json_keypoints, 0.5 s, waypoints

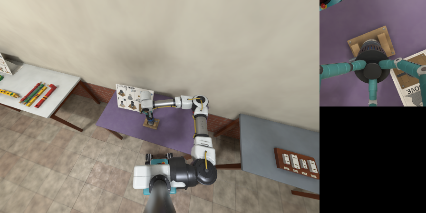R 493 80 239, 0 0 -100, 94 34 0, 25, tips 0 -20 198, 16 9 199, -17 10 199. Base. Camera 43 -8 1215, 48 -1 -88, -3 -100 0
{"arm": {"points": [493.1, 79.6, 358.6, 471.6, 72.0, 238.6, 514.2, 87.6, 238.6], "thumb": [0.0, -19.5, 198.5], "index": [15.6, 9.4, 199.4], "middle": [-16.7, 10.1, 199.3]}, "base": [0.0, 0.0, 0.000]}

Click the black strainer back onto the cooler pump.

{"arm": {"points": [494.7, 74.1, 335.4, 480.7, 68.6, 215.4, 509.3, 79.5, 215.5], "thumb": [0.0, -0.3, 191.4], "index": [-10.2, -5.6, 187.1], "middle": [9.6, -5.1, 187.7]}, "base": [0.1, 0.2, 0.000]}
